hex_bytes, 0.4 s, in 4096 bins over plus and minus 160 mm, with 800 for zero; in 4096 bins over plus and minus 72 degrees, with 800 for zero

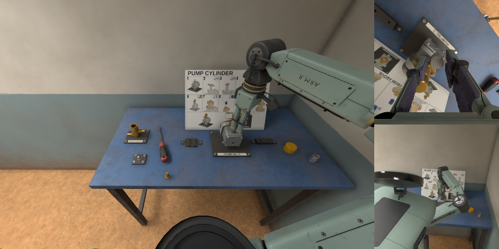R 202 360 385, 0 100 1, -74 1 -67, 33. Base. Camera 534, 0 69 73, 100 0 0

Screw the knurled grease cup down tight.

8248267478007FA4F0B9D800800800
